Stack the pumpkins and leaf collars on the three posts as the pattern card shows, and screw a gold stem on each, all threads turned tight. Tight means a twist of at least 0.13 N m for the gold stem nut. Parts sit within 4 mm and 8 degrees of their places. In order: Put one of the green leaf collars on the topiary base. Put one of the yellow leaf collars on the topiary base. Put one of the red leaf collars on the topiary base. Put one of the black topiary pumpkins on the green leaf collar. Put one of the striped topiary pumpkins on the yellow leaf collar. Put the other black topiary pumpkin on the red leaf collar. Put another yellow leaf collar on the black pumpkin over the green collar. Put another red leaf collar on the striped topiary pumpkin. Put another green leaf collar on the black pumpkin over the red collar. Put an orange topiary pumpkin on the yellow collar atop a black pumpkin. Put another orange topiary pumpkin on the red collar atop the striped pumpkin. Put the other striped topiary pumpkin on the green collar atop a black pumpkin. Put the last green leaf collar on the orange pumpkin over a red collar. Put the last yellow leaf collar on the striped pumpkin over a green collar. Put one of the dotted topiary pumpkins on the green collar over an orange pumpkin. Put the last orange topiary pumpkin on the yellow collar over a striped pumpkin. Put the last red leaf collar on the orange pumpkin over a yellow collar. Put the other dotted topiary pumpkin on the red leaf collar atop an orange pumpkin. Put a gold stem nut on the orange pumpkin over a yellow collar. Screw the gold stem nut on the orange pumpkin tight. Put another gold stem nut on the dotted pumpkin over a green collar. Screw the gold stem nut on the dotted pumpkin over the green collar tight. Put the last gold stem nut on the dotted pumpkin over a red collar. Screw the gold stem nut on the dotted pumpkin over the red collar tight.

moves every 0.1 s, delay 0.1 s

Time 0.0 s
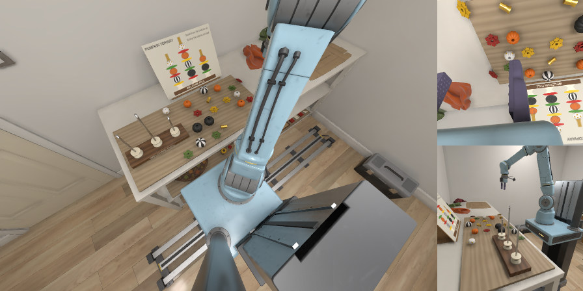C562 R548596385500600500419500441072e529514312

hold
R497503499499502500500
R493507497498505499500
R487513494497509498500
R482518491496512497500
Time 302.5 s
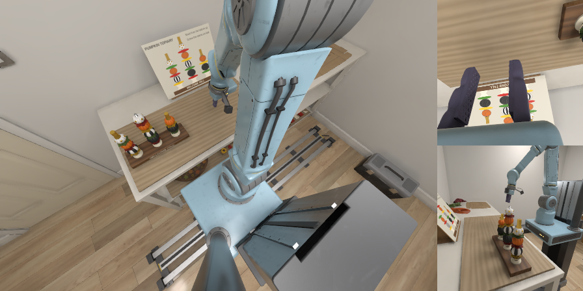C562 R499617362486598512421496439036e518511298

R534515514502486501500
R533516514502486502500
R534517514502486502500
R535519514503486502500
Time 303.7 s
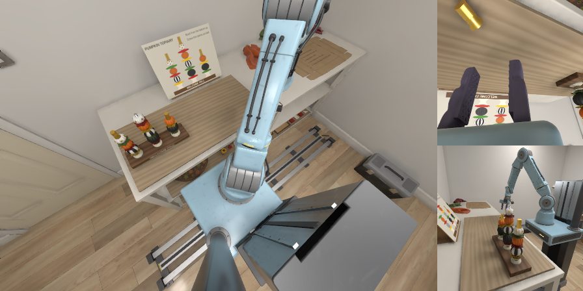C562 R546647381467594506477499403036e537529344

R524529508502490502500e542525513
R515524505501494502500e534520508
R507517502e522514504
R503508501501499500500
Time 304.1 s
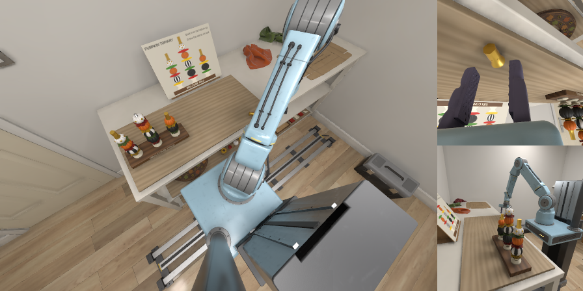C562 R557659385463593502493500400036e554541351

hold
hold
R497503503500498500500
R494506506500497500500e503506505
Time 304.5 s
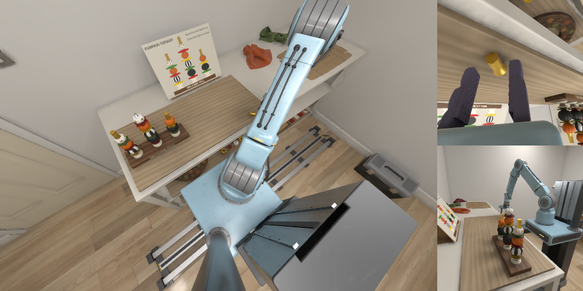C562 R557661385463593503494500400036e556542351

R490509506500497500500e507507504
R489510504500498500500e509507503
R488511503e508508503
R489511502e505508504
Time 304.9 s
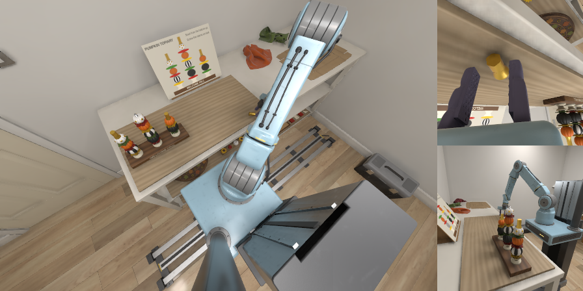C562 R553666388463593501498500400036e560546353

R490509503
R493506505
R496504505
R498502504
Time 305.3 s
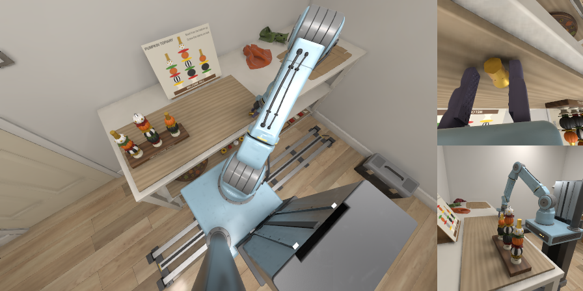C562 R550669389463593501498500400036e560548355

hold
hold
R500500501500500500474
hold
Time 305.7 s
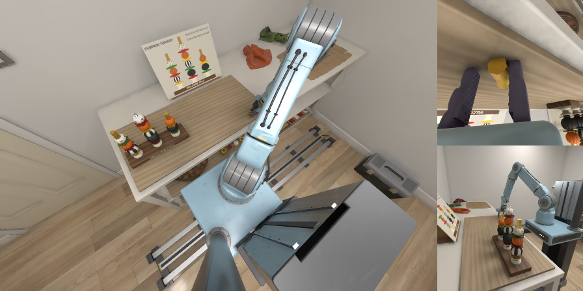C562 R549669390463593501498500400036e559548356

hold
hold
hold
hold
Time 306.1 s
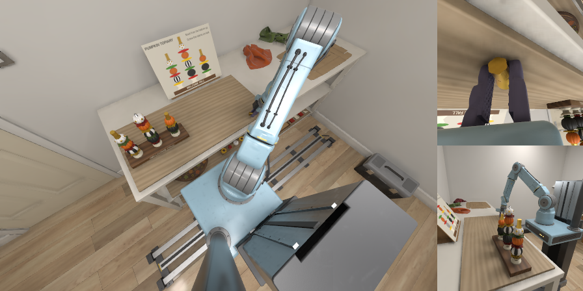C562 R549669390463593501498500400017e559548356

hold
hold
R500490500
R498480500500499499500
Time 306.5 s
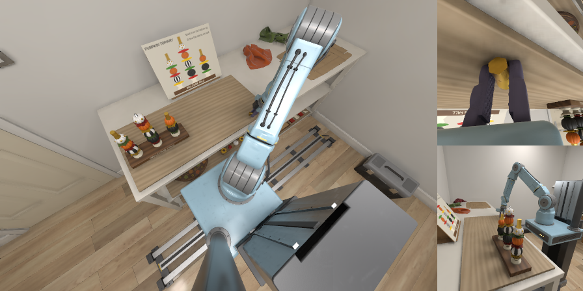C562 R549668390462593501498500400017e558547355

R490470498500497497500
R480465496499495494500
R470464494500493491500
R462468492500491488500
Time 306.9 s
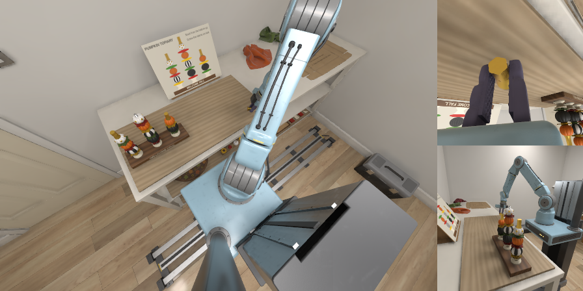C562 R543655389469595499503500400017e550539351

R458471491500489487500
R457473491501489487500
R456474491502489486500e453479473
R456474491503489486500e463482471
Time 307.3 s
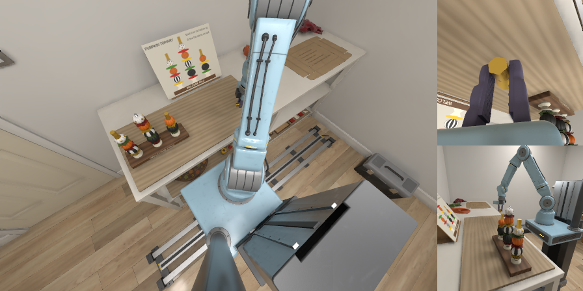C562 R523642384490600498520500402017e523525338

R456475491503489486500e469485471
R458476490503490487500
R458477491504490487500
R457477490505489487500
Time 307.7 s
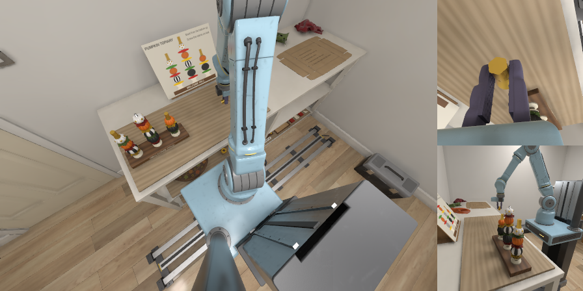C562 R504631380510599504536500407017e510519326

R457477489506489487500
R456477489506489487500
R455477488507489487500
R455478488507488487500
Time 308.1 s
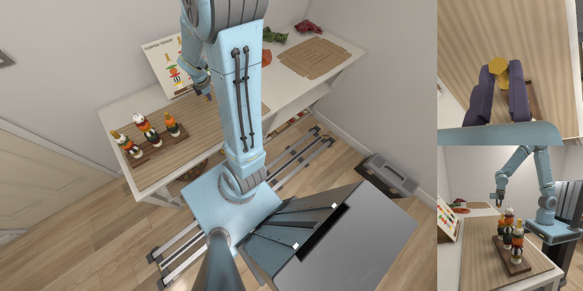C562 R488622376526596515549500413017e502517317

R455479487508488487500
R454479487509488487500
R455480486510489488500
R456482485510489488500
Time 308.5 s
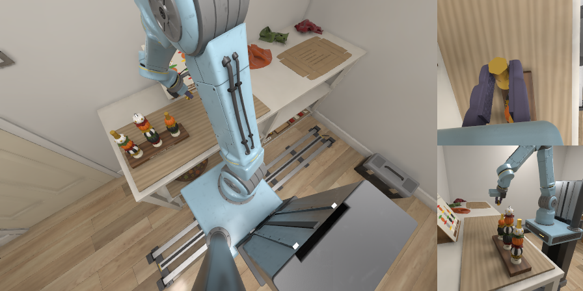C562 R466611369540585535565501424017e493517309

R457484485510488488500
R457485483510488489500
R458487482511489490500
R458488481512489491500
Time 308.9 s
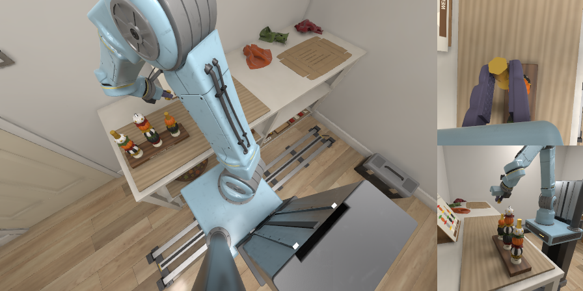C562 R449605362545573552576500435017e485519306

R459491480512488491500
R460492478513488491500
R460493477513489492500
R460493477513489492500
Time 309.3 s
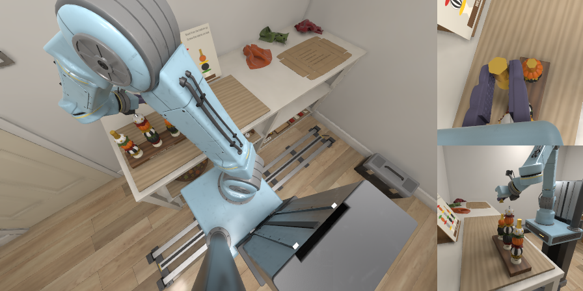C562 R432601353542555572586500449017e474523300

R463495477513489493500
R467496479512490494500
R472497482510491495500
R479498487507493497500
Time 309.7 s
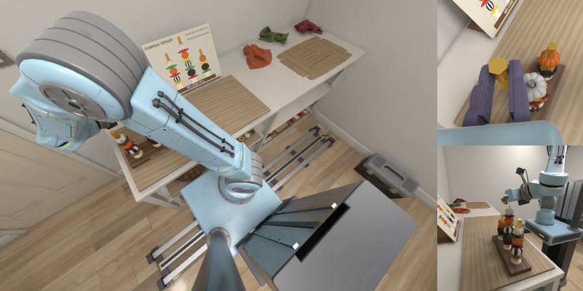C562 R415598342533535588593500464017e461530290

R488499492505496498500
R496500497
hold
hold
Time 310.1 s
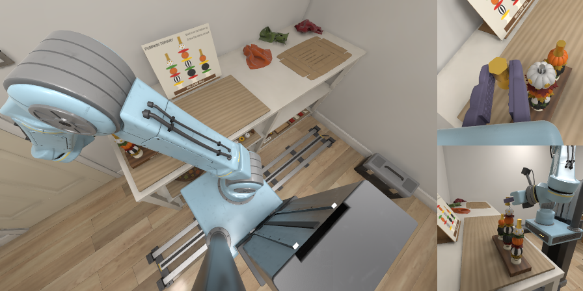C562 R412598340531530590595500468017e459531288

R510500500
R520501500
R525500500
R523500500
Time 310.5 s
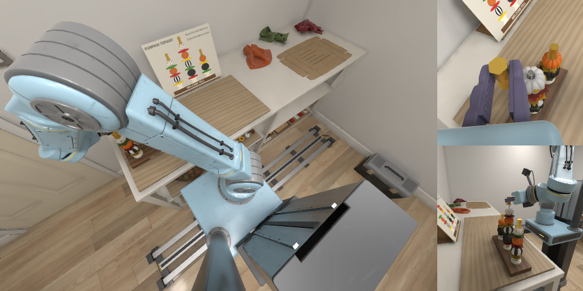C562 R417599340531530590595500468017e461530288

R517501500
R510502501
R504504500
R501506500
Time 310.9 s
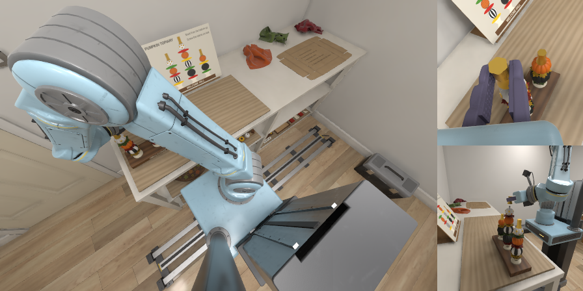C562 R424599340531531590595500468017e465527288

R500507500
R500508500
R500507500
R499506500
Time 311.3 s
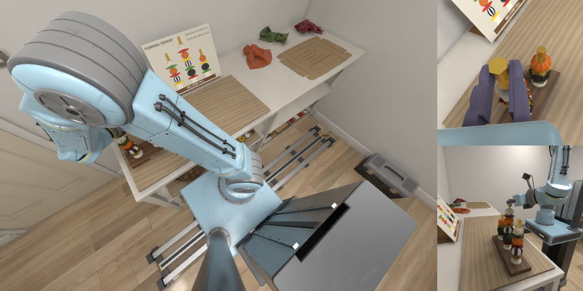C562 R424603341531530590595500468017e463528289

hold
hold
hold
R500500500500500500500
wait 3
R500500500500500500510
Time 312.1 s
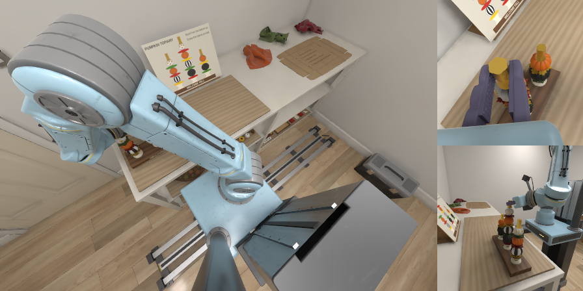C562 R424604341531531590595500467017e463528289

hold
hold
hold
hold
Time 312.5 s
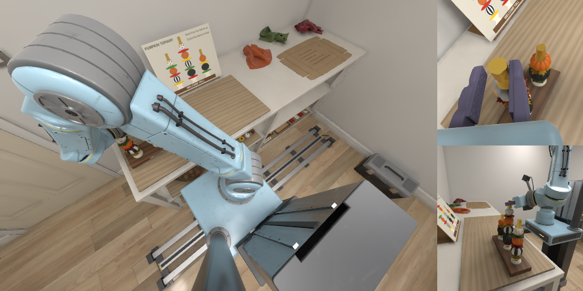C562 R424604341531531590594500467027e463528289

R501500499
R502499498
R502500498496497502500
R501501500490494503500
R501501502483491505500
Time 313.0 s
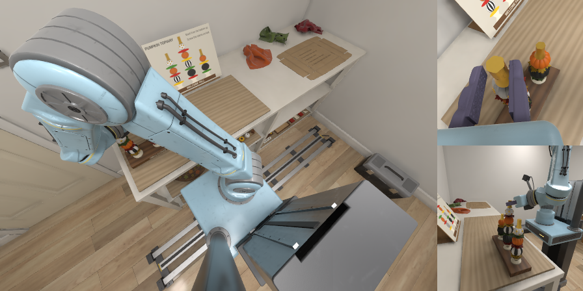C562 R425604340528535589595500470027e465527289

R500501502478488506500
R501501502473485505500
R500502502470483504500
R500502501470483503500
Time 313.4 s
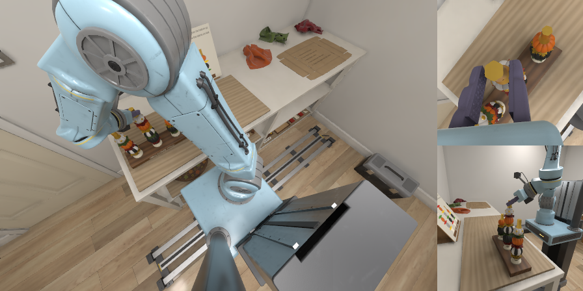C562 R425605341506570572600499493027e484518296

R499501500471485501500
R499500501473485499500
R499500502475486498500
R499500501475487497500
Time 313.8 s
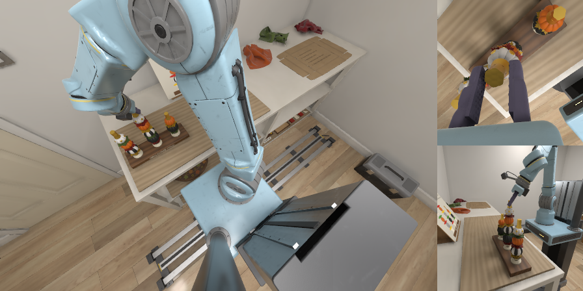C562 R425605341495590543599499513027e492515299

R499500500476487496500
R500500500476487495500
R500500500480489495500
R499500500485492495500
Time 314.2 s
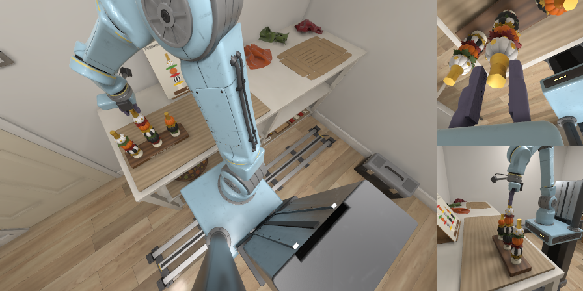C562 R424604341496599510595500532027e493516307

R500501500492496497500
hold
hold
hold
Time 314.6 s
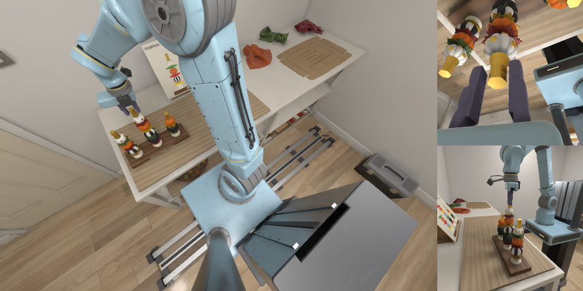C562 R424605341500600500593500537027e491518312

R500500500
hold
R499500499
R497501499
R497501499500500500483
R498501499500502500500
R500500498500514500500
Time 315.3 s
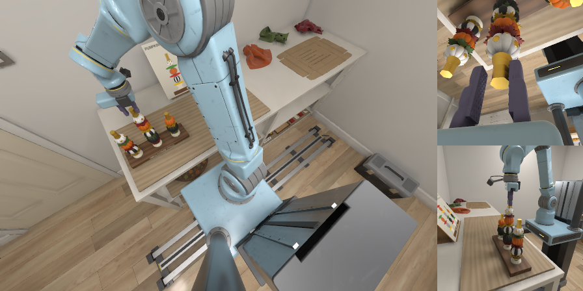C562 R423605341500600500593500537024e491518312

R500500497500533500500
R500500496500546500500
R499500496500550500500
R499500496500550500500
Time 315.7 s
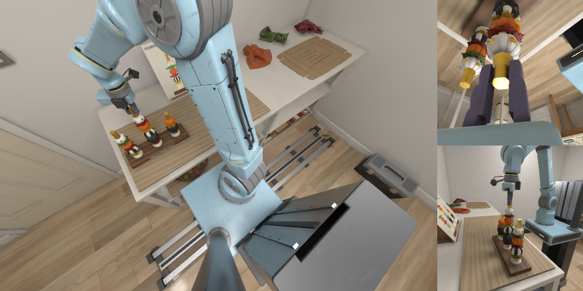C562 R423605340500600500599500485017e490518309

R498500496500550500500
R497500497500550500500
R496500497500551500500
R496500498500551500500
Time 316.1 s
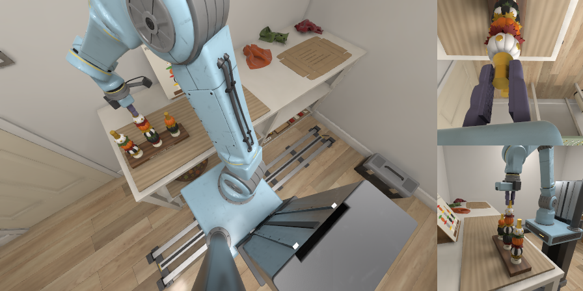C562 R423605338500600500570500428017e489518307

R496500499500551500500
R495500500500552500500
R495500500500553500500
R495500501500553500500
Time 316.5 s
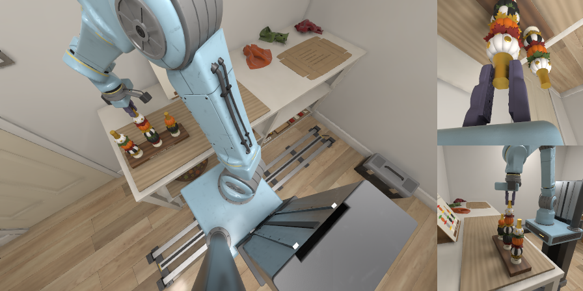C562 R421605338500600500490500401017e486518304

R496500502500553500500
R496500503500553500500e491502492
R497500504500554500500
R497500504500554500500
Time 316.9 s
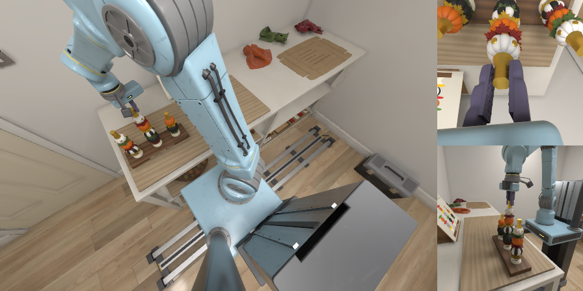C562 R420605338500600500428500430017e483519302

R498500505500555500500
R499500505500555500500
R500500505500556500500
R501501505500556500500
